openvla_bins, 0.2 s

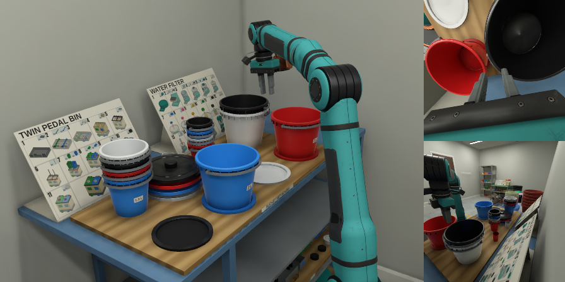R 215 -195 1754, 13 95 28, -70 -11 71, 30. Camera 722, -4 -93 -37

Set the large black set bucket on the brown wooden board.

94 127 129 127 73 107 70
